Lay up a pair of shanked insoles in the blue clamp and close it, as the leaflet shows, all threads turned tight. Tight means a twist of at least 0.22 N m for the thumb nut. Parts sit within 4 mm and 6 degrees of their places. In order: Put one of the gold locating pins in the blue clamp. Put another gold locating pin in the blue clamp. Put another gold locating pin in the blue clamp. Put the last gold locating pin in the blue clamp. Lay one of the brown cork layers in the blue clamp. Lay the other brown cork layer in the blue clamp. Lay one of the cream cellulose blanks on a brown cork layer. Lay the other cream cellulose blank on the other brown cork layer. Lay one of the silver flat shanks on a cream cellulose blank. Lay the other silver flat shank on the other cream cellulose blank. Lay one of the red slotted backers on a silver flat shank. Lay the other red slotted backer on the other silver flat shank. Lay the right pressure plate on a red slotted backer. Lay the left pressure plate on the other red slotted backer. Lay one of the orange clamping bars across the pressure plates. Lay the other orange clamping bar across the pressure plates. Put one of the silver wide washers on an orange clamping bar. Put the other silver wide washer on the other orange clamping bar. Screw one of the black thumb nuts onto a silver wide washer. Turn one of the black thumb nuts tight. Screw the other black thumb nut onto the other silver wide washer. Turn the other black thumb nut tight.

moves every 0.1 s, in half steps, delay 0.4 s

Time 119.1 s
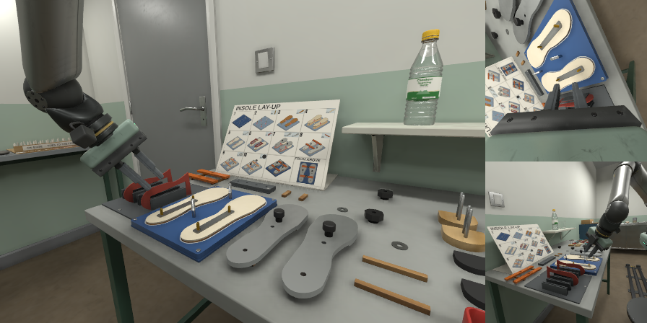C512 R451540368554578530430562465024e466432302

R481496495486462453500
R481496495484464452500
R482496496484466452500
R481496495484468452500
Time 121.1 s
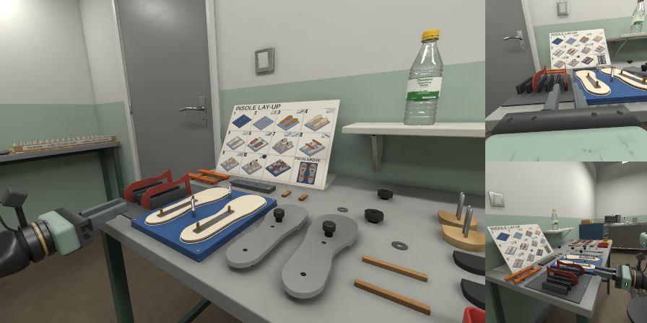C512 R433554370560492579579500439024e420472299

hold
hold
hold
R500500500500500500476
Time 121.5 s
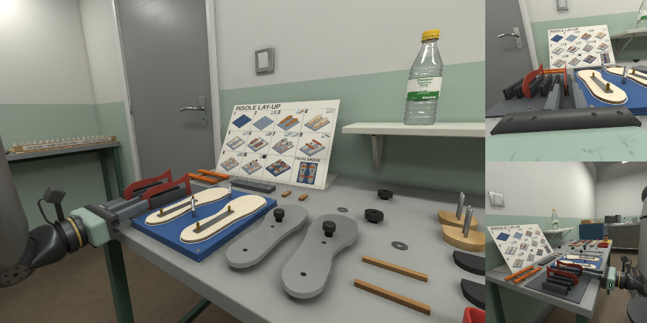C512 R439555379560492579580500439024e425477303

hold
hold
hold
R500488500
R500466500
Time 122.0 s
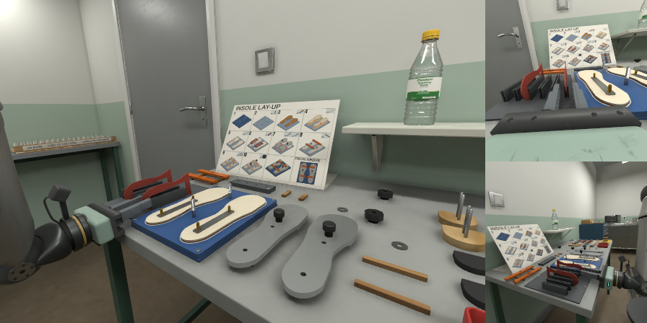C512 R440555380560492579580500440024e426477304

R500442500
R500422500
R504410495495500496500
R511404489490502490500
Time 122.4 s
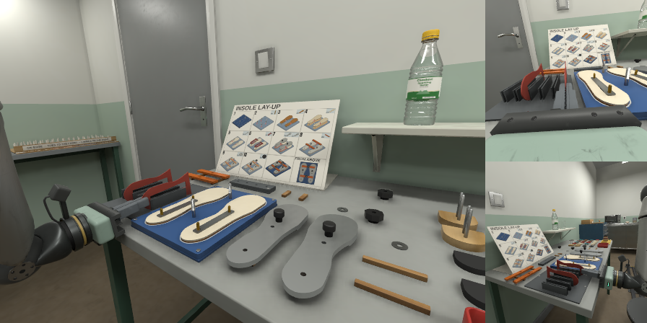C512 R440554380560492579580500440001e426476304

R521424476482502478500
R535464462470502464500
R544494454463502453500e509468489
R546506452462502452500
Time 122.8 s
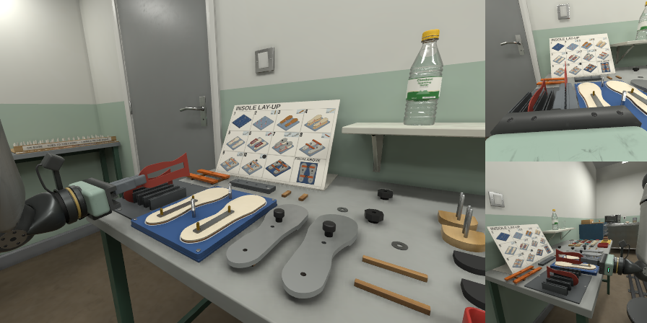C512 R440538379560493580580498440001e427461301

R544508451460504453500
R544506451460504453500
R547506450460504453500
R547506450460502453500
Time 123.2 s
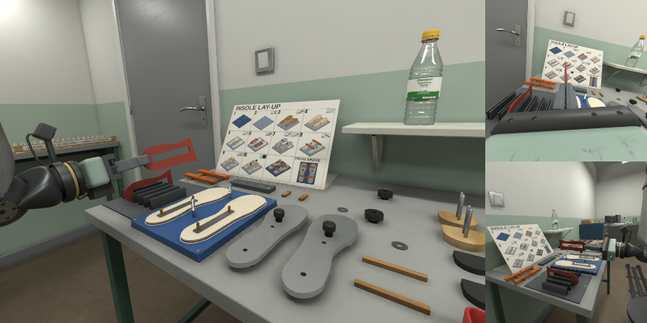C512 R448528372559494580574466442001e430447296

R545506449462502452500
R545506449462504452500
R546516452460504453500
R546530452462504455500
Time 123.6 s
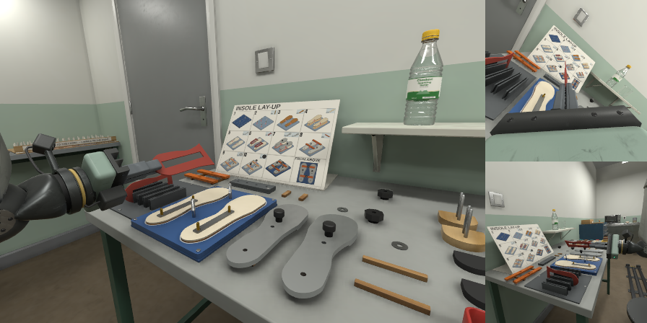C512 R458530361559497580554427458001e430443294

R538552459467502461500
R524576473479502475500
R513582487490502487500
R504570495
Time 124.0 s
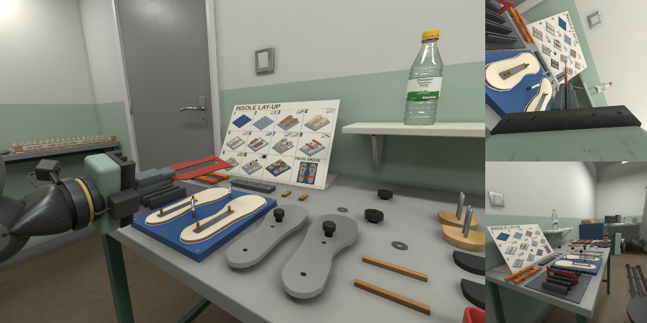C512 R468532350560499580522404483001e428442292

R501544498
R500520500
hold
hold
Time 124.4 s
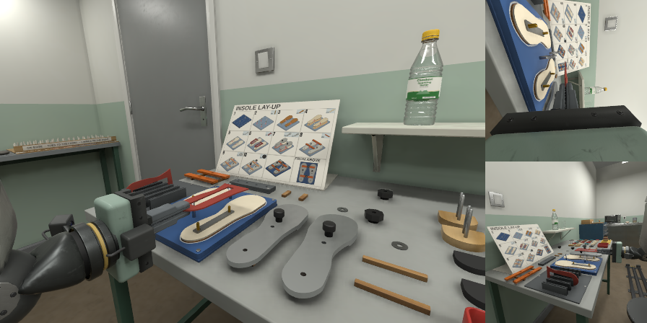C512 R474546344561500579500400500001e424457297

hold
R500504500499500502500
R499508502
R499508502496500502500
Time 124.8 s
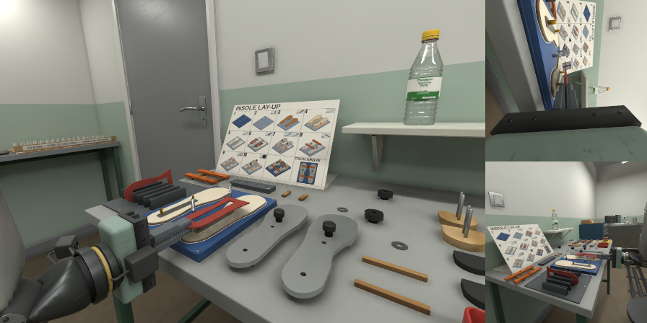C512 R474552343561500579500400500001e423463298

R500506500495500503500
R501502498495500503500
R500500500493498505500
R499500502493498505500
R502500501493500505500
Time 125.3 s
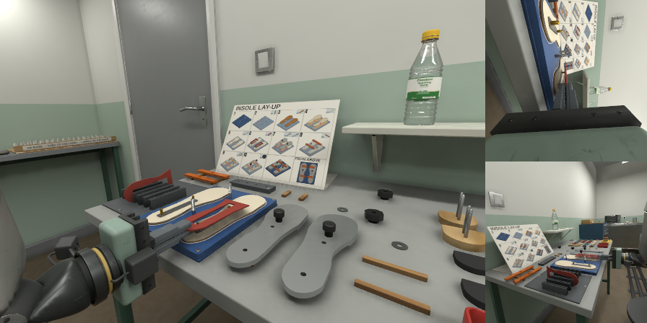C512 R474554344561502579501400502001e423463299

hold
R500500500
hold
hold
